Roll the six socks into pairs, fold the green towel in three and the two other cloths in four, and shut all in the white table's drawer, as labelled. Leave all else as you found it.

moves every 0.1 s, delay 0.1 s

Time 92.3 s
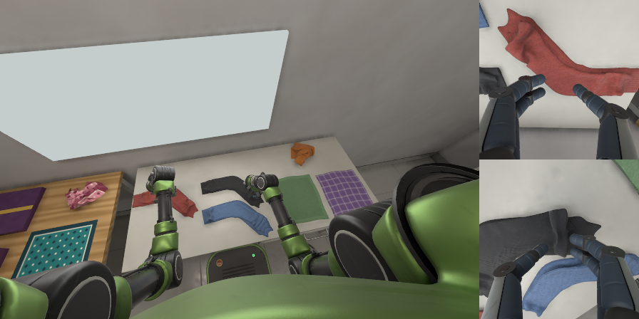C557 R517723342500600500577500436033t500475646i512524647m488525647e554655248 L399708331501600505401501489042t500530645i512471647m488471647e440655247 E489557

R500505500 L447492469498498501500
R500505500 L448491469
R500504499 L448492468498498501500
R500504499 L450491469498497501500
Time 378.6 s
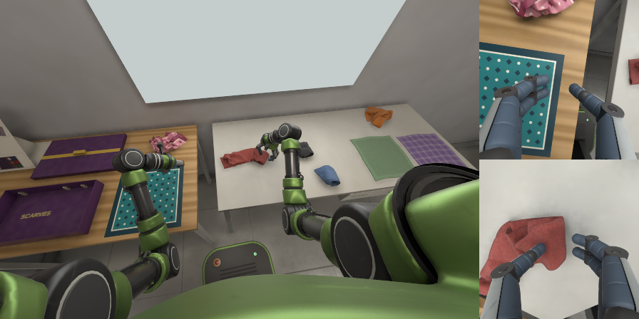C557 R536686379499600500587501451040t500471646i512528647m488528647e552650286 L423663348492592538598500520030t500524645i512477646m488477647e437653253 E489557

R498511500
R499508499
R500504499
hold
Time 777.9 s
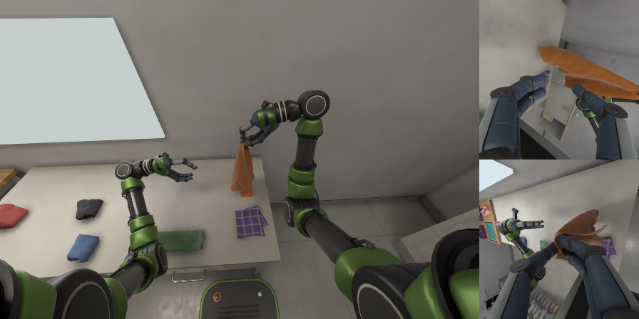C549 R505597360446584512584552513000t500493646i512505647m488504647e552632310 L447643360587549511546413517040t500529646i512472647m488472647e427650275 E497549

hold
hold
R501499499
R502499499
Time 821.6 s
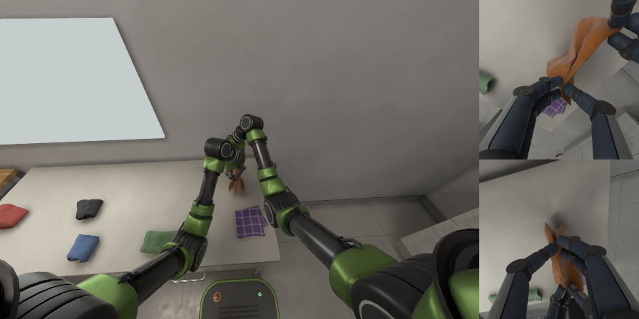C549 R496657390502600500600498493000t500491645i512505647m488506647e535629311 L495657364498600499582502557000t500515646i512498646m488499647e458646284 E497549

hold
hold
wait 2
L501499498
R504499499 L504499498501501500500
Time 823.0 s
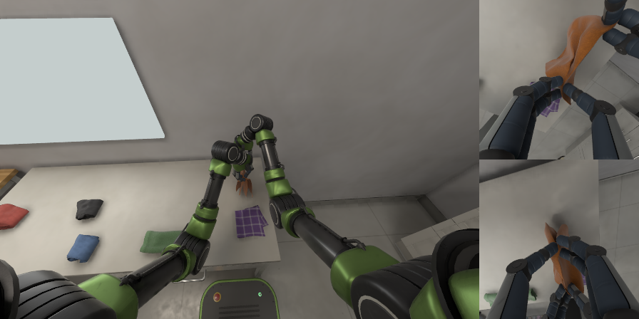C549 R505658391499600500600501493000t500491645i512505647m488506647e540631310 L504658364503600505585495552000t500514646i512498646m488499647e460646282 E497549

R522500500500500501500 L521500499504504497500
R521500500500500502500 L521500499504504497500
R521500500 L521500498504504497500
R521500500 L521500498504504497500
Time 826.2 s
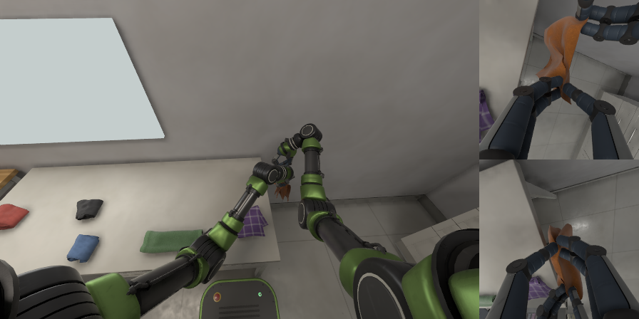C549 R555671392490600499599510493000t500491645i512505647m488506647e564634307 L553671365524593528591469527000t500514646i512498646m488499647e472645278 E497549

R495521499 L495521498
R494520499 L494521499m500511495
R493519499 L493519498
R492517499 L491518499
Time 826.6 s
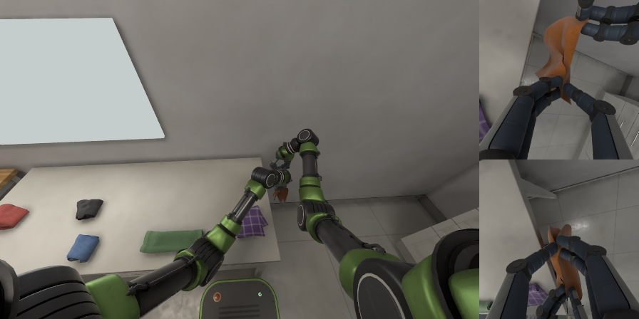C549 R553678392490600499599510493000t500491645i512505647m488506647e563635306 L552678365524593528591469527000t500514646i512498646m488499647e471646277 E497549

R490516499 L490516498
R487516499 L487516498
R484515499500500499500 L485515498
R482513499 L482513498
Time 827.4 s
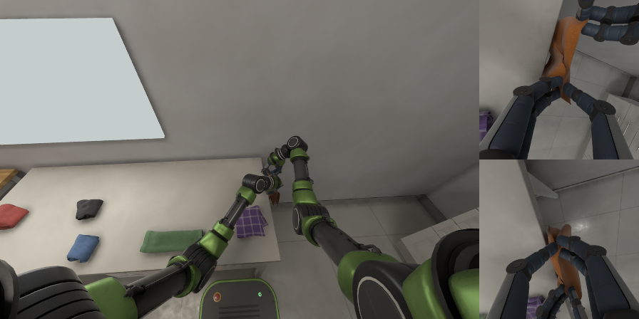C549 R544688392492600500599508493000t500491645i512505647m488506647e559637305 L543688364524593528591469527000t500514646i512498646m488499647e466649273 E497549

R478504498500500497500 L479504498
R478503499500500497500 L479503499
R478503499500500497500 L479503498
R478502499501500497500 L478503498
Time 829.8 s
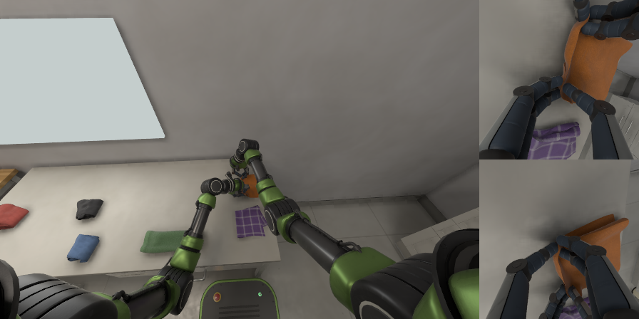C549 R503692391519598500598481493000t500491645i512505647m488506647e536634306 L501692363528592528590465527000t500514645i512498646m488499647e449656260 E497549

R479500499501500496500 L479500498500500498500
R479499498501500496500 L479500498
R480499498501500496500 L480500498
R485499499500500497500 L486499498501500499500
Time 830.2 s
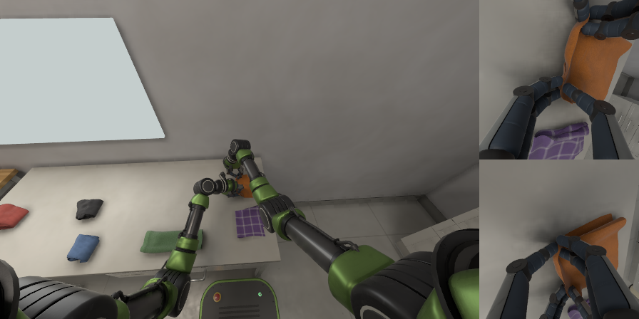C549 R495692390524597501597476493000t500491645i512505647m488506647e530630308 L494692363530591528589463527000t500514645i512498646m488499647e447656258 E497549

hold
L498499499
hold
hold
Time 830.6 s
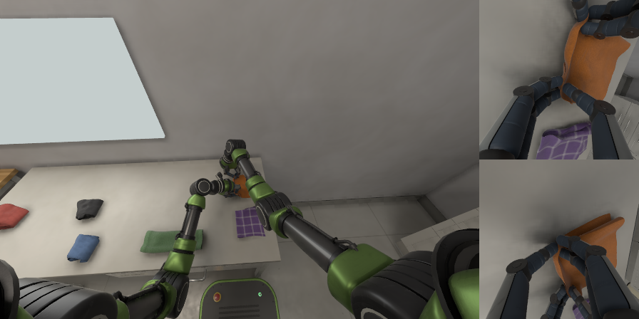C549 R493692390526597500596474493000t500491645i512505647m488506647e529629309 L492692363531591528589462526000t500514645i512498646m488499647e447656257 E497549

hold
R498499499501500499500 L497499499
R495499499 L495499499
hold
R497499499
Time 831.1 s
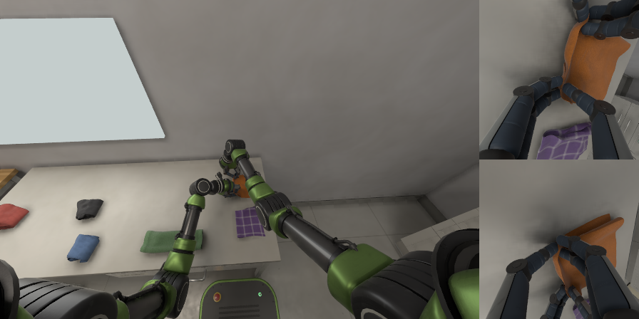C549 R492692390526597501596474493000t500491645i512505647m488506647e528629309 L491692363530591528589462527000t500514645i512498646m488499647e446656257 E497549

hold
hold
hold
R499499499t500510495i500492496m500492496 L499499499t500489495i500506497m500508496
R497499499t500500498i500503498m500502498 L497499499t500497497i500495499m500496498
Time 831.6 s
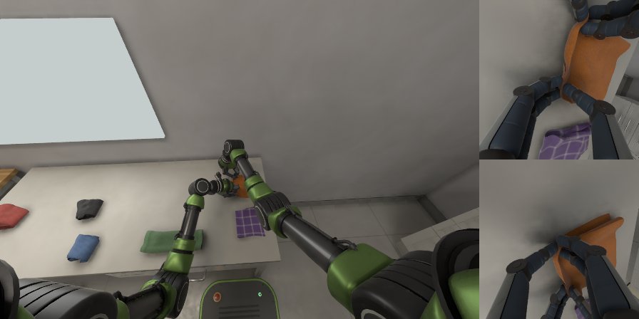C549 R491692390526596501596474493000t500491645i512505647m488506647e527628309 L490692363530591528589462527000t500514645i512498646m488499647e446656257 E497549

R495499499t500489500i500514500m500513500 L494499499t500507500i500484501m500483500
R494499499t500485500i500518500m500517500 L493499498t500510501i500480501m500482500
R494499499t500486501i500516501m500516501 L494499498t500511502i500483501m500481501
R495499498m500509501 L496499499i500491500m500489500
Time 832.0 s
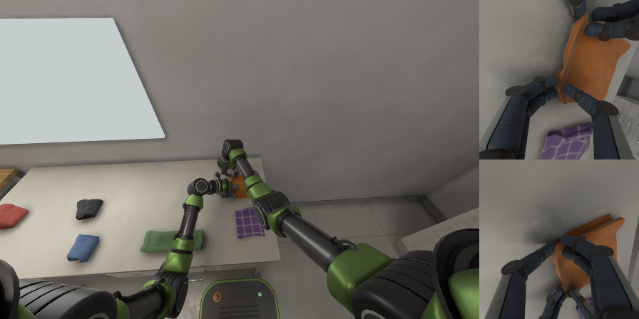C549 R490692391526596501596474493014t500483645i512514646m488515646e527628309 L489692363530591528589462526014t500518645i512486647m488487646e446656257 E497549

Ri500503500 L498499499t500502500m500495500
Rt500500501i500501500m500501500
hold
hold
hold
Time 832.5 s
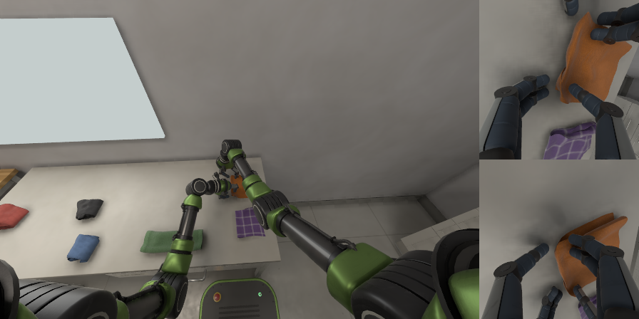C549 R488692390526596501596474493030t500476646i512523646m488523647e526627310 L488692363530591528589462526029t500524646i512477647m488477646e446656257 E497549

hold
R495499499500500501500 L495499499500500502500
R490499499500500503500 L489499499499500503500
R484498499500500506500 L484499499499500506500
R483497498500500508500 L482498499500500507500
R485493498500500508500 L485493499500500507500
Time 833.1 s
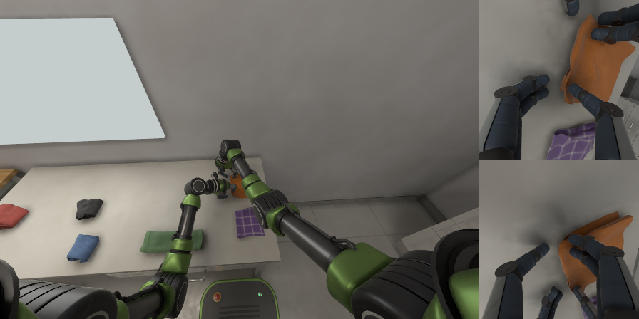C549 R486692390524597501597476493030t500476646i512523646m488523647e525626310 L485692363528592528590465527029t500524646i512477647m488477646e446656257 E497549

R488487498500500507500 L488487499500500506500
R492481499500500507500 L492481499500500504500
R495477499500500506500 L492477499500500503500
R499478499499501505500 L492477499499500502500
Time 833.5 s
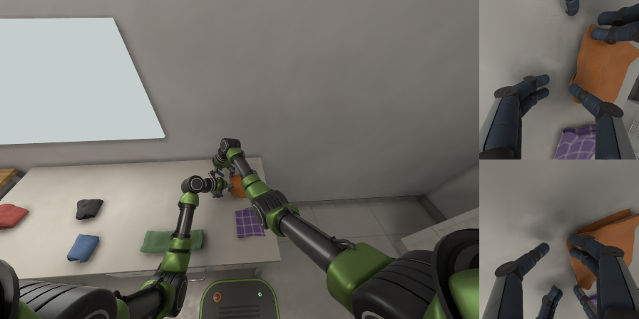C549 R481688390516599501599485493030t500476646i512523646m488523647e525627310 L480689363521594528592471527029t500524646i512477647m488477646e446656257 E497549

R501479498500501504500 L490479499
R503481498500501504500 L489481498498499500500
R504482497500501503500 L488482498
R505482497500502503500 L487482498498499499500
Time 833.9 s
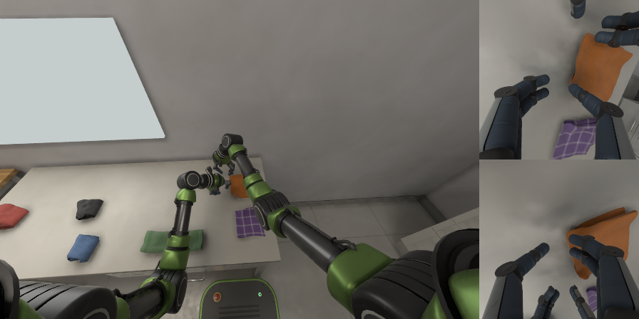C549 R480681390509600501599491492030t500476646i512523647m488523647e527629309 L476681362520594527592473527029t500524646i512477647m488477646e445656259 E497549

R506482497500502503500 L487482498498499499500
R508483497500502503500 L486483497
R510484496500501503500 L485484497498499499500
R511484496500501503500 L484484497
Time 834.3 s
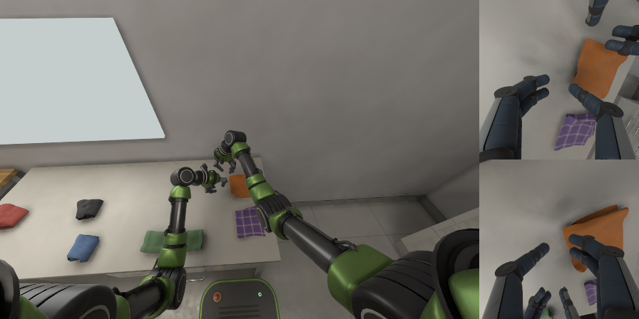C549 R482676389506600500599494490030t500476646i512523646m488523647e529630308 L472676362521595525592472529029t500524646i512477647m488477646e444656261 E497549

R512484496500501503500 L483484496498499499500
R513484496500502503500 L482485496498499499500
R515486495500502503500 L481485496498499499500
R517486494500501503500 L480486496498500499500
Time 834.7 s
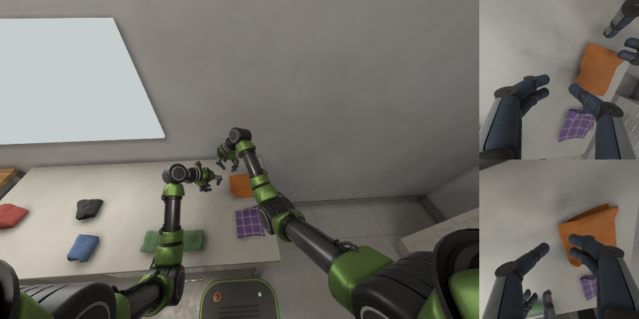C549 R485671388503600500599497488030t500476646i512523646m488523647e531632307 L467671361522595524591472530029t500524646i512477647m488477646e443655262 E497549

R519487494500501503500 L479487495498500499500
R522487493500501503500 L478488495498499499500
R524489493500502503500 L478488495
R525489493500502503500 L477489494498499499500
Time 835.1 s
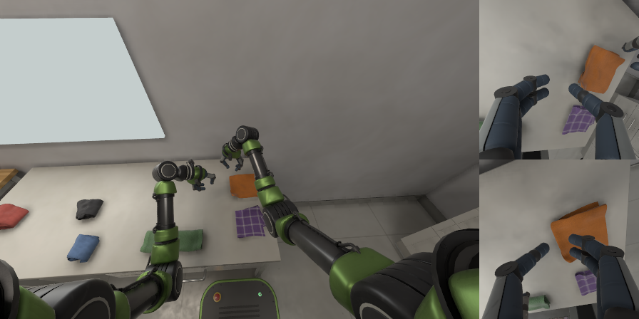C549 R492666386499600501599501487030t500476646i512523647m488523647e536635304 L459666360523595521590471532029t500524646i512477647m488477646e441655264 E497549

R526490493500502503500 L477490494
R523492494 L480492495
R518494496500500502500 L485494496499500499500
R511497497
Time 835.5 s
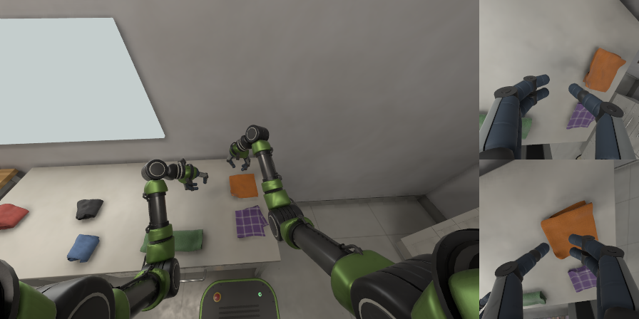C549 R499663385496600501599504485030t500476646i512523647m488523647e540638303 L452664358524595520590470533029t500524646i512477647m488477646e439654265 E497549

L496498498
L499499499
hold
hold
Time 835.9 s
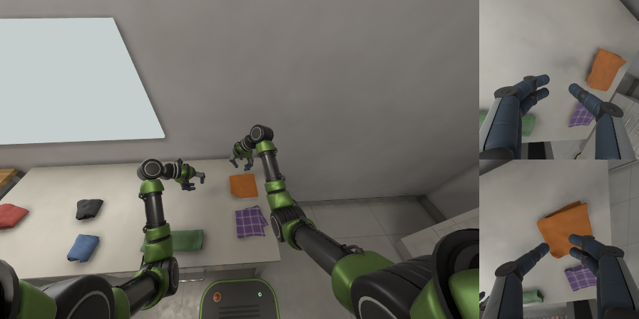C549 R502663384495600501599505485030t500476646i512523647m488523647e541638302 L450663358525595520590470533029t500524646i512477647m488477646e438654266 E497549

hold
B496500500
B489500500
B479501500
B471501500
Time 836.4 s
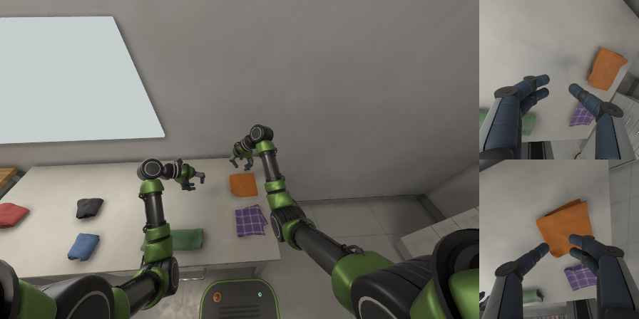C549 R502663383495600500599505485030t500476646i512523646m488523647e541638300 L450663357525595519590470533029t500524646i512477647m488477646e438654264 E497549

B462501500
B455501501
B448502501
B443502500
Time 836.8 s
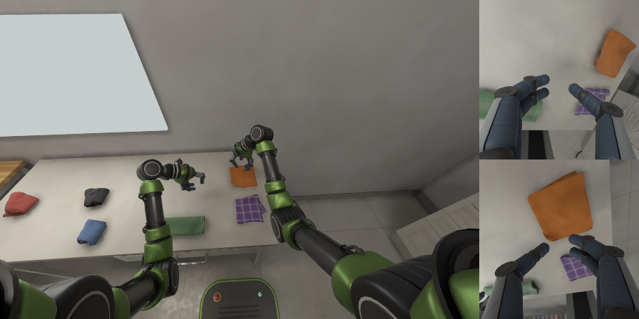C549 R502663384495600501599505485030t500476646i512523646m488523647e541638304 L450663357525595520590470533029t500524646i512477647m488477646e438654268 E497549

B437503500
B433503500
B429503501
B426502501
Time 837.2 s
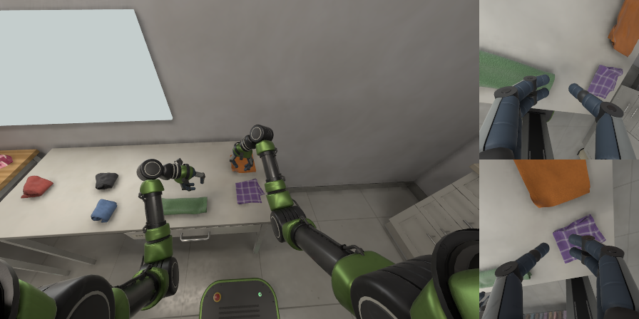C549 R502663384495600501599505485030t500476646i512523647m488523647e541638302 L450663357525595520590470533029t500524646i512477647m488477646e438654265 E497549

B425502501
B425502500
B426503500
B427503500
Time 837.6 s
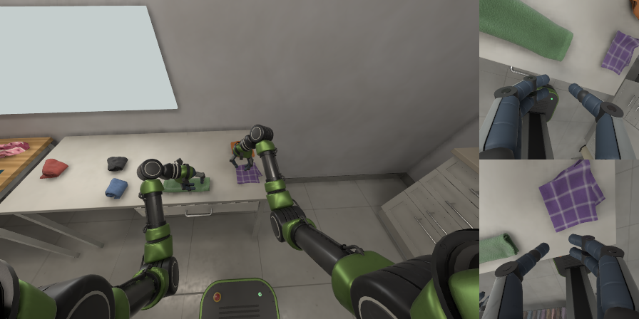C549 R502663384495600501599505485030t500476646i512523646m488523647e541638306 L450663358525595520590470533029t500524646i512477647m488477646e438654270 E497549

B430503501
B433502501
B438502500
B444502500
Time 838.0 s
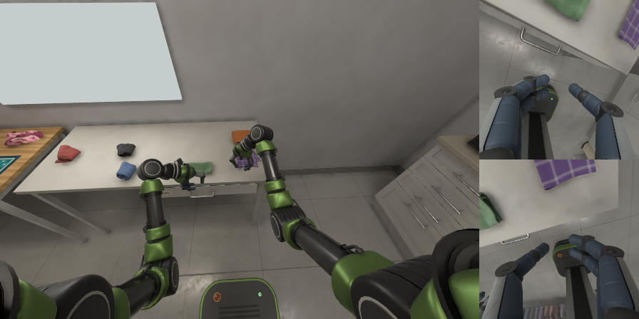C548 R502663385495600501599505485030t500476646i512523646m488523647e541638306 L450663358525595520590470533029t500524646i512477647m488477646e438654270 E497549

B450502500
B457501501
B465501500
B474501500
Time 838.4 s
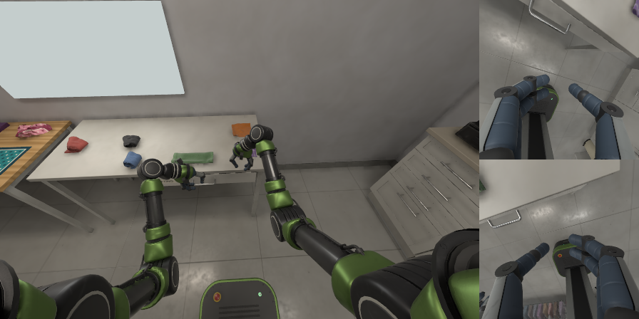C548 R502663385495600501599505485030t500476646i512523646m488523647e541638304 L450663359525595520590470533029t500524646i512477647m488477646e438654267 E497549

B482501500
B490500500
hold
hold
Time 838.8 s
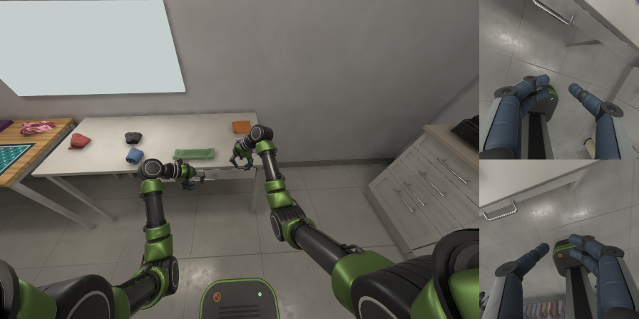C548 R502663385495600501599505485030t500476646i512523647m488523647e541638304 L450663359525595520590470533029t500524646i512477647m488477646e438654267 E497549

hold
hold
hold
hold
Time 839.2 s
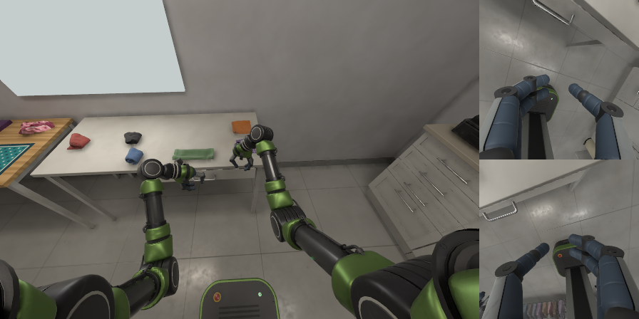C549 R502663384495600501599505485030t500476646i512523647m488523647e541638302 L450663358525595520590470533029t500524646i512477647m488477646e438654266 E497549

hold
hold
hold
hold
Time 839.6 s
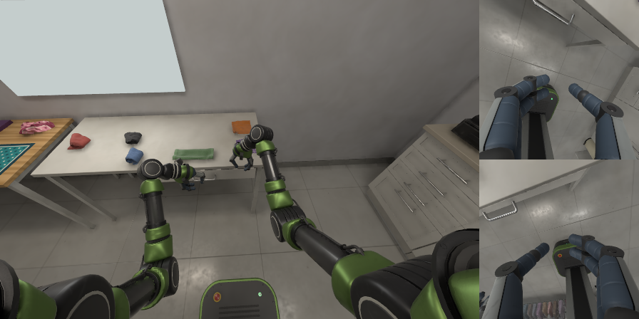C549 R502663384495600501599505485030t500476646i512523646m488523647e541638302 L450663358525595520590470533029t500524646i512477647m488477646e438654266 E497549

L498504504502501503500t500501500i500499500m500499500
L495510510505502506500
L492518517508504510500
L489522521510506513500
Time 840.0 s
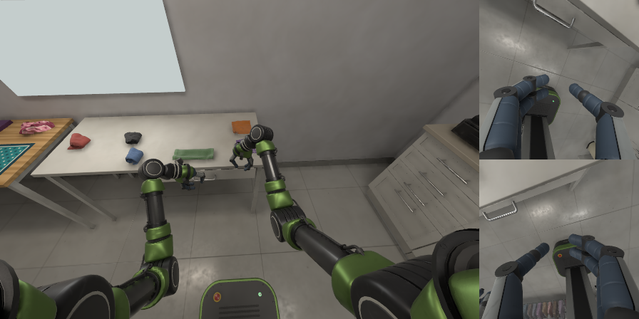C549 R502663384495600501599505485030t500476646i512523647m488523647e541638302 L449665360521595522591472531031t500524646i512476647m488476647e438654266 E497549

L488523522510507515500
L488523522510507516500
L489523521510508516500
L489522520510508516500
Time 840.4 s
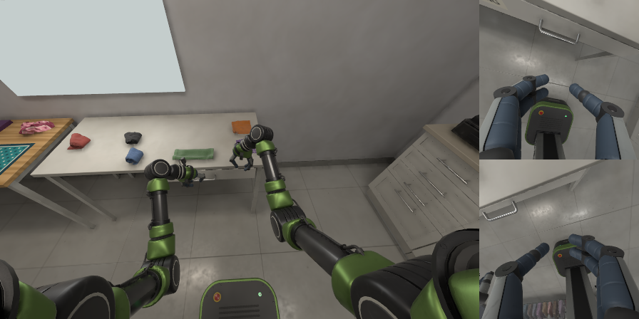C549 R502663384495600501599505485030t500476646i512523646m488523647e541638302 L444674369506594533597487520031t500525646i512476647m488476647e439654267 E497549

L489521518509509516500
L490520517509509516500
L491519516508510515500
L492517515508510515500
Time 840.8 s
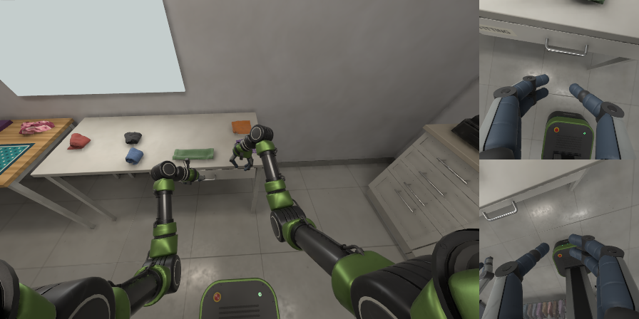C549 R502663384495600501599505485030t500476646i512523646m488523647e541638302 L440680375494591541599501510031t500525646i512476647m488476647e440654268 E497549

L492517514507511515500
L493516513507511516500
L494515513507512515500
L495515512506512515500
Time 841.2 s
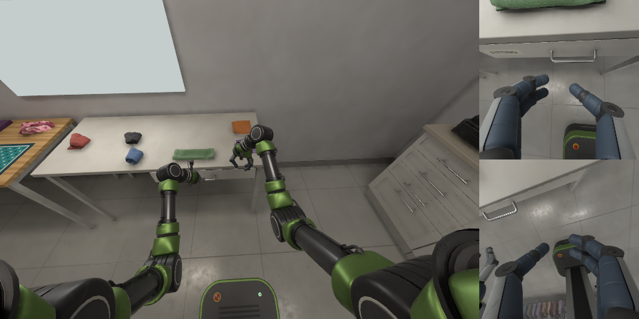C549 R502663384495600501599505485030t500476646i512523647m488523647e541638302 L437686380485586550598518499031t500525646i512476647m488476647e440653268 E497549

L495514512506512515500
L496514511505512515500
L497513510505513515500
L498513509504513514500
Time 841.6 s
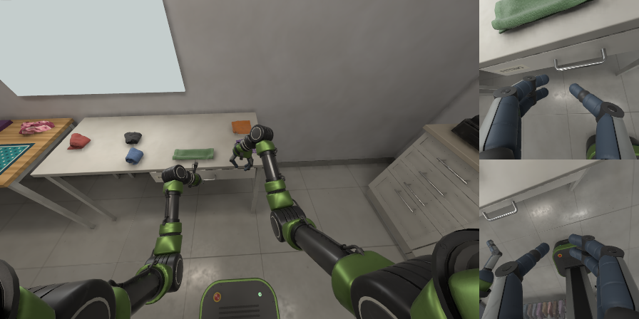C549 R502663384495600501599505485030t500476646i512523646m488523647e541638302 L436691384478579558593535487031t500525646i512476647m488476647e441653269 E497549

L499513508504514514500
L499513508504514514500
L500513507504514514500
L501512507503514514500
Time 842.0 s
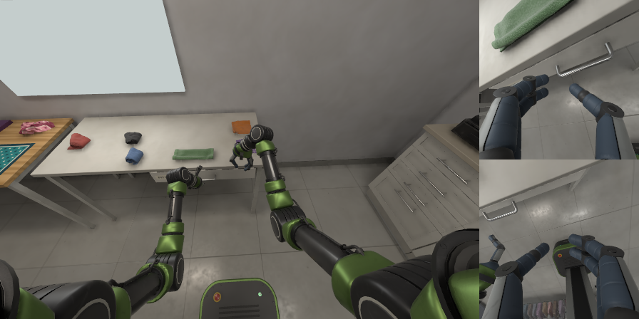C549 R502663384495600501599505485030t500476646i512523646m488523647e541638302 L435695387476572565583550475031t500525646i512476647m488476647e442653270 E497549

L503512506503514513500
L503512506502515513500
L503512505502515513500
L504512504502515513500
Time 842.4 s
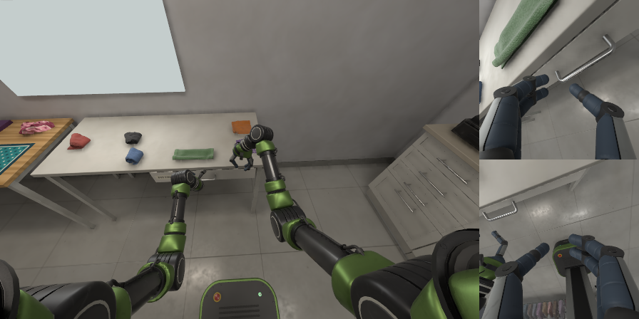C549 R502663384495600501599505485030t500476646i512523647m488523647e541638302 L436700390476566571569563464031t500525646i512476647m488476647e442653270 E497549

L505512503502515513500
L506512503501515513500
L506512502501515513500
L506512502501516512500
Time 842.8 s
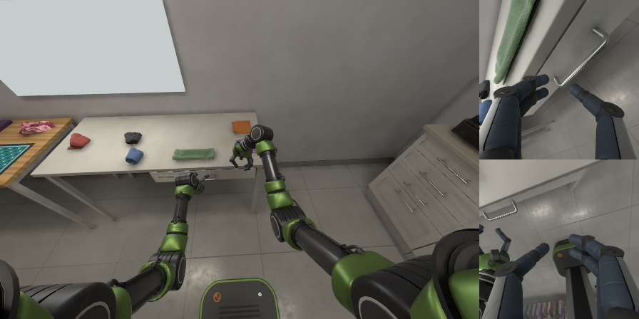C549 R502663384495600501599505485030t500476646i512523647m488523647e541638302 L437704392480561577549574453031t500525646i512476647m488476647e443653271 E497549

L506512501501516512500
L507513501500516512500
L508512500500516512500
L508513500499516512500
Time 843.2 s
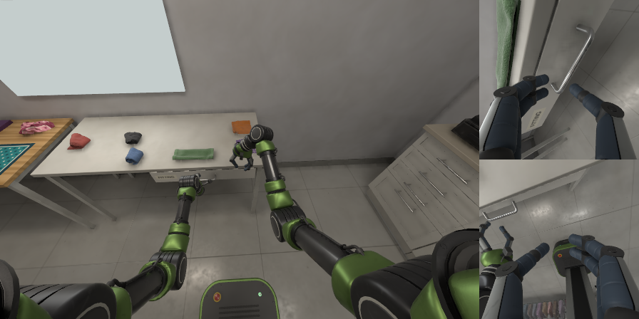C549 R502663384495600501599505485030t500476646i512523646m488523647e541638302 L440709393487558580529580447031t500525646i512476647m488476647e444653271 E497549

L508513499499516511500
L508513498499516511500
L507510498499513509500
L506507498499510507500
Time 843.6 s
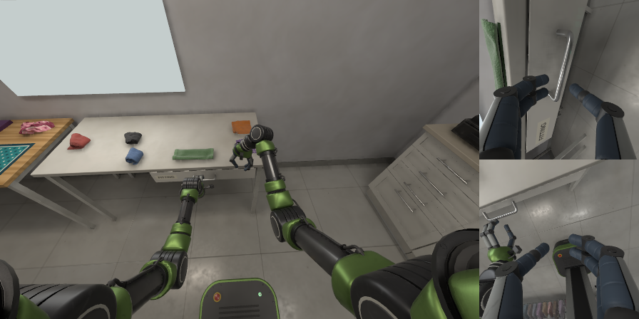C549 R502663384495600501599505485030t500476646i512523647m488523647e541638302 L442713392494558581509581442031t500525646i512476647m488476647e444652272 E497549

hold
L502501499
hold
hold
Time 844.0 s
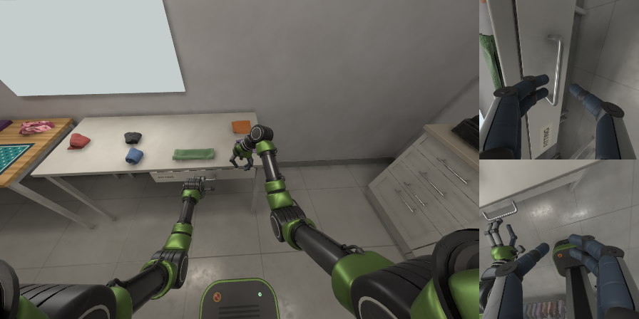C549 R502663384495600501599505485030t500476646i512523647m488523647e541638302 L443714392496558581503581442031t500525646i512476647m488476647e444652272 E497549

L500502504
L499505508
L499508513
L499509513
L500509514
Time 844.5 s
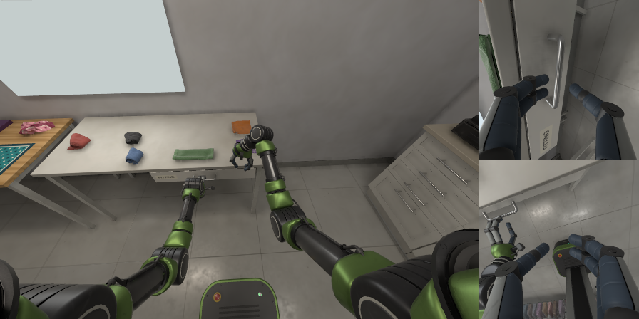C549 R502663384495600501599505485030t500476646i512523647m488523647e541638302 L443716395496558581503581442031t500525646i512476647m488476647e444651275 E497549

L500509513
L500509514
L499509512
L499505509
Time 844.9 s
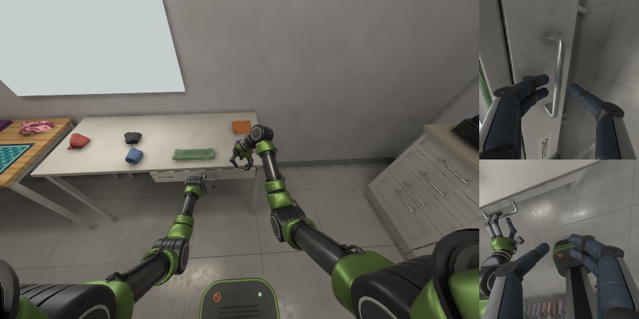C549 R502663384495600501599505485030t500476646i512523647m488523647e541638302 L443719399496558581503581442031t500525646i512476647m488476647e444649281 E497549

hold
hold
hold
hold
hold
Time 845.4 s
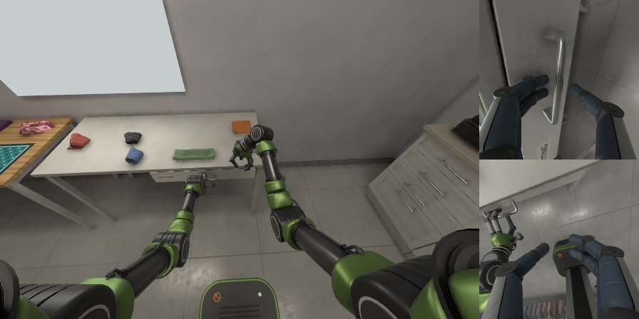C549 R502663384495600501599505485030t500476646i512523646m488523647e541638302 L443721402496558581503581442031t500525646i512476647m488476647e444647285 E497549

Lt500495500i500504500m500504500
Lt500494500i500505500m500505500
Li500505500
Lt500494500i500505500m500505500
Lt500494500i500505500m500505500
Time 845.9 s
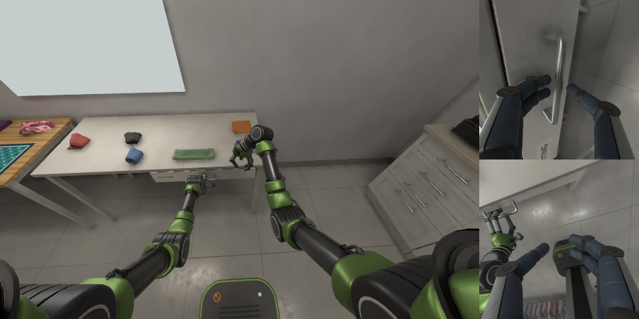C549 R502663384495600501599505485030t500476646i512523647m488523647e541638302 L443721402496558581503581442021t500519646i512481647m488481647e444647284 E497549

Lt500494500i500505500m500505500
Lt500494500i500505500m500505500
Lt500494500i500505500m500505500
Lt500494500i500505500m500505500
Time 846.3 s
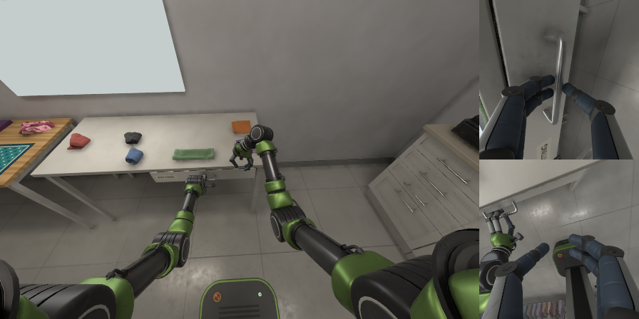C549 R502663384495600501599505485030t500476646i512523646m488523647e541638302 L443721402496558581503581442010t500513646i512486647m488485647e444647285 E497549

Lt500494500i500505500m500505500
Li500505500m500505500
Lt500499500i500506500m500505500
Lt500495497i500504498m500503498
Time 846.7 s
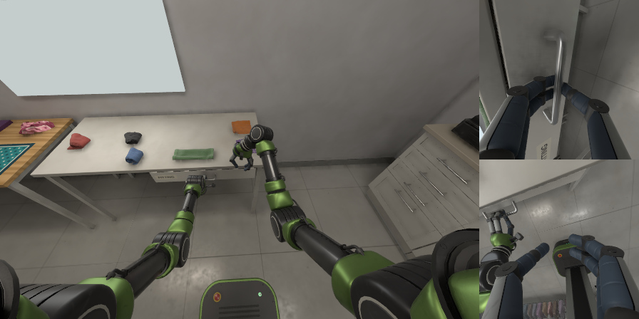C549 R502663384495600501599505485030t500476646i512523646m488523647e541638302 L443721402496559581503581442000t500507646i512491647m488491647e444647285 E497549

Lt500485492i500510495m500510495
Lt500477486i500516491m500515491
Lt500476485i500518490m500518491
Lt500479487
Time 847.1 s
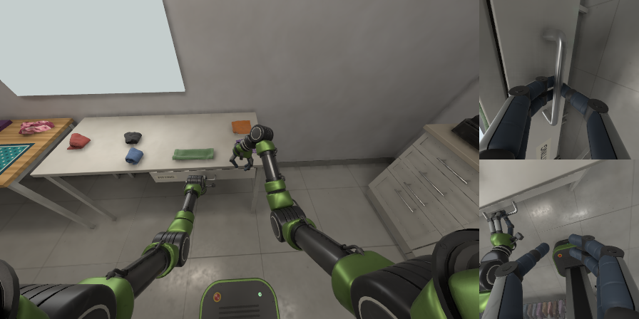C549 R502663384495600501599505485030t500476646i512523646m488523647e541638302 L443722402496559581503581441000t500503644i512494646m488494645e444647284 E497549

Li500515492m500515493
hold
L501496496
L501497491
L501498484
